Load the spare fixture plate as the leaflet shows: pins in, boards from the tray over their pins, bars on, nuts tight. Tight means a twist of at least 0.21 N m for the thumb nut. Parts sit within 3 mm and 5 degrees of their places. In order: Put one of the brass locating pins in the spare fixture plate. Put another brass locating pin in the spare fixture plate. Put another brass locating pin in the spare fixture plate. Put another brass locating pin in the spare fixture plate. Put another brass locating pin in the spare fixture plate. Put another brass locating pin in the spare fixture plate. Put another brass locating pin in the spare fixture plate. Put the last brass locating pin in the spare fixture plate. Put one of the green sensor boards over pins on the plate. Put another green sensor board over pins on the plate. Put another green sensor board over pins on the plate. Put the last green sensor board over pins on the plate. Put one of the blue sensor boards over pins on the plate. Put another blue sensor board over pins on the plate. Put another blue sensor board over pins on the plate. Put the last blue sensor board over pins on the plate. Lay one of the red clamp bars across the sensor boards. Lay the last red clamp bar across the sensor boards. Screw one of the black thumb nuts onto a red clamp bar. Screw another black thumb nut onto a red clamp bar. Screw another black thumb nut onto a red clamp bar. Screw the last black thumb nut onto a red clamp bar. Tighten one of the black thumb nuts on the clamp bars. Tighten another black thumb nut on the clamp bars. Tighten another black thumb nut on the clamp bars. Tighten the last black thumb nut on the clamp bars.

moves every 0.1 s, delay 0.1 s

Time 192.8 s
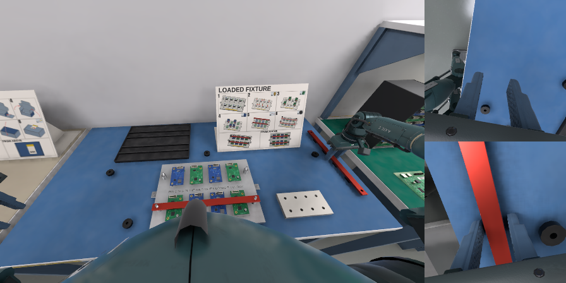C546 R641633358500600500400500490027e621552291 L386590280500600500491500600032e373546207

hold
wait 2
R500499499
R501490493
R502480485
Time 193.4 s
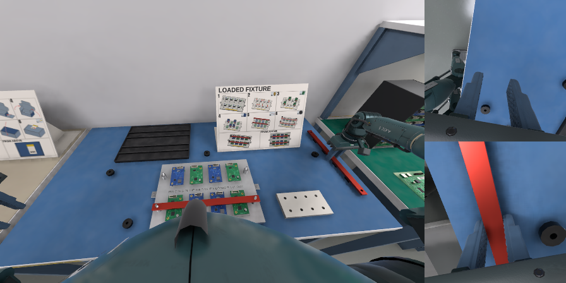C546 R641633358500600500400500490022e621552290 L386590280500600500491500600032e373546207

R501475471500498500500
R498477459500495500500
R491480455500491501500
R483482457499487501500
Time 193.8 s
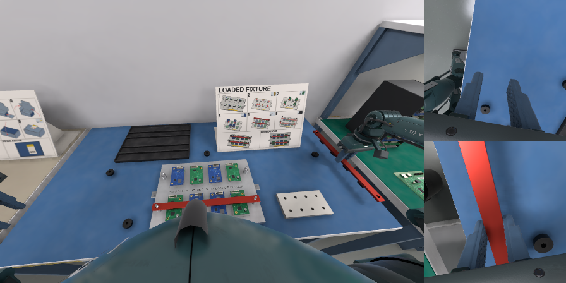C546 R641624346501600500401501486022e630545275 L386590280500600500491500600032e373546207

R475484462499484501500
R468486468499481501500
R462487475500479501500
R458489481500479501500
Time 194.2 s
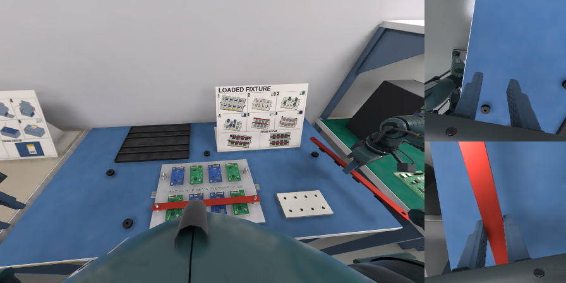C546 R633617331501600500406501467022e636540258 L386590280500600500491500600032e373546207

R455492486499479501500
R453493490499479501500
R452494494500479500500
R452495496500479500500
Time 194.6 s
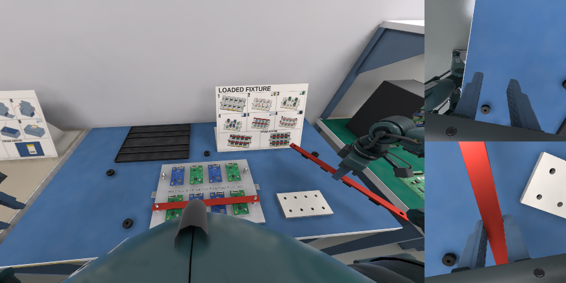C546 R615613323500600500421500439022e636539254 L386590280500600500491500600032e373546207

R452495498499480501500
R451496500499482501500
R451497502500483500500
R452497503500483500500e491505534
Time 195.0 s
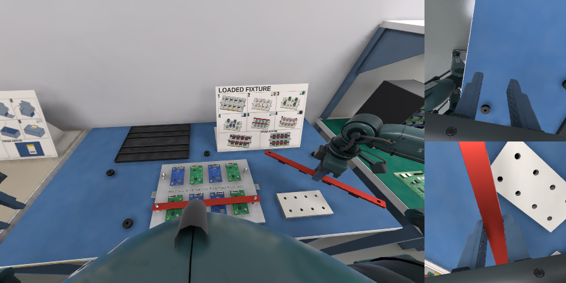C546 R591611321500600500446500416022e635541262 L386590280500600500491500600032e372546207

R451498503500484501500e487503538
R451498505500485501500
R451498505500486500500
R450499506500486500500
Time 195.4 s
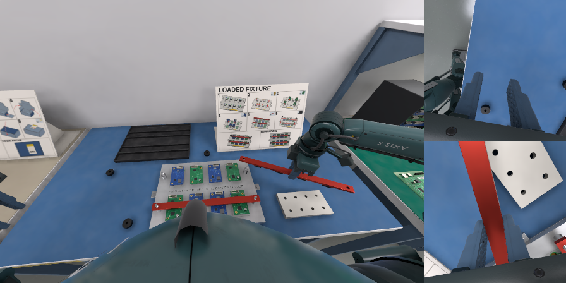C546 R570610322500600500469500405022e629543279 L386590280500600500491500600032e373546207

R450501506500487501500
R450501507500488501500
R450501508501490500500
R450502508501491500500
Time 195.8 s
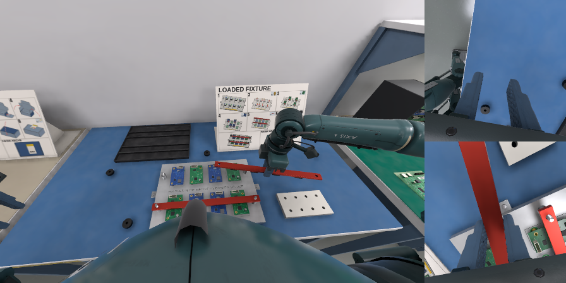C546 R550610324500600499486499401022e616547297 L386590280500600500491500600032e373546207

R450503507500491501500e459504532
R450504508500492501500e457503529
R449505509500493500500
R450506508500495500500
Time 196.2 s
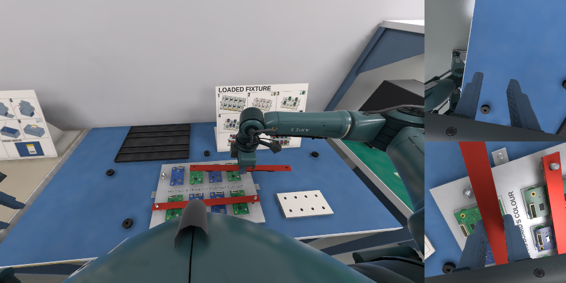C546 R525612328500600500501500400022e598549312 L386590280500600500491500600032e372546207

R450506508501496501500
R452507508501497501500
R460508507
R472508505
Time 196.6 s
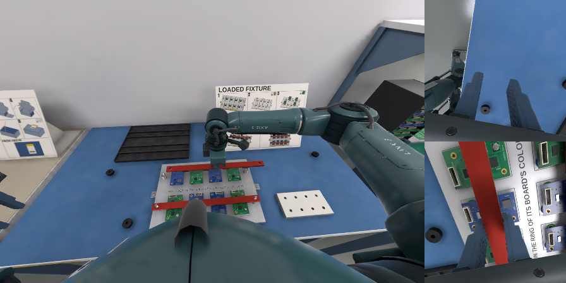C546 R503615332501600500508500400022e576552320 L386590280500600500491500600032e373546207

R486505503 L500500500
hold
hold
R501499500500499500500
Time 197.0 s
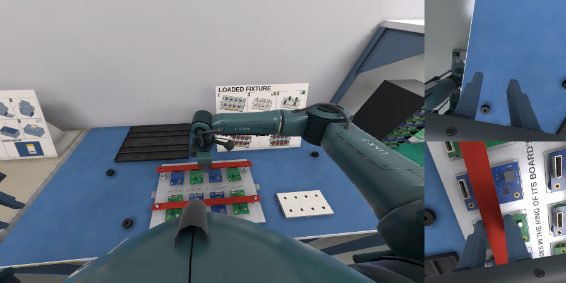C546 R495617333500600500508500400022e569554321 L386590280500600500491500600032e373546207

hold
hold
R501504499
R501508498
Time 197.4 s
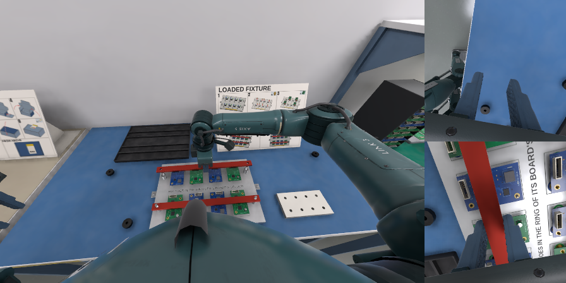C546 R496617333500600500509500400022e569554321 L386590280500600500491500600032e373546207

R501509498
R500507499
R500505500
R500505500
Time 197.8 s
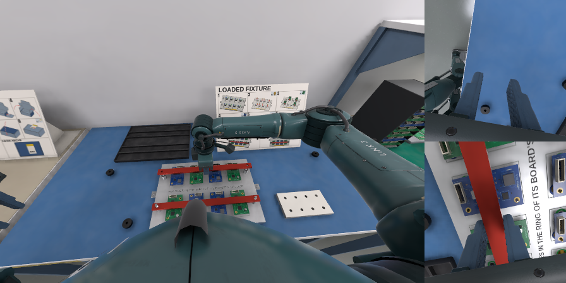C546 R496620332500600500509500400022e569555320 L386590280500600500491500600032e373546207

hold
hold
hold
R500495500
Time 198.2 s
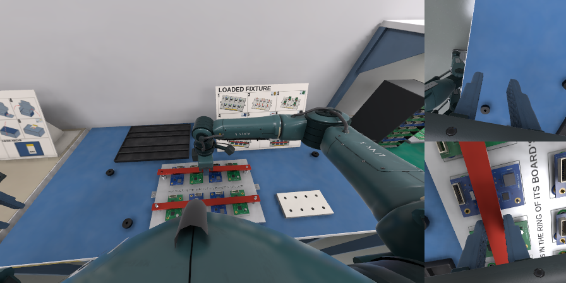C546 R496622332499600500509500400022e569556320 L386590280500600500491500600032e373546207

R500490500
R500490500
R500494500
hold
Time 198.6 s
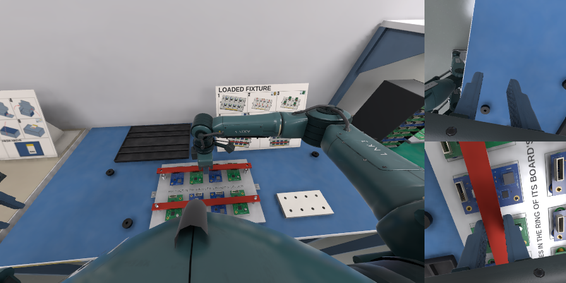C546 R496619332500600500509500400022e569555321 L386590280500600500491500600032e373546207

hold
hold
R500501500500501499500
R500503500500501498500
R500505500500500498500
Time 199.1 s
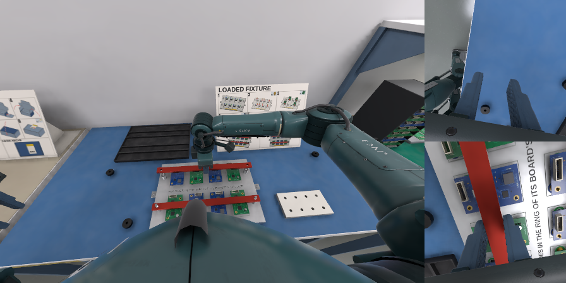C546 R496619332500600500509500400022e569555321 L386590280500600500491500600032e373546207

R500505500
R500505500
R500505500
hold
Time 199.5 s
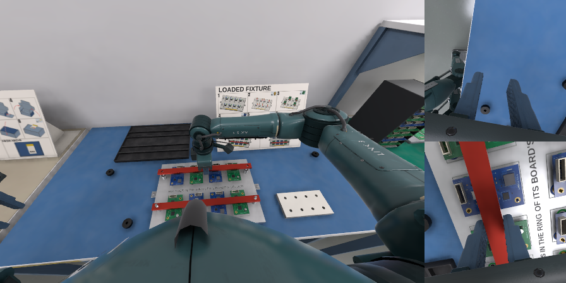C546 R496621332503600500509500400022e568555321 L386590280500600500491500600032e373546207

hold
R500499500
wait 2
R500502500
R500505500
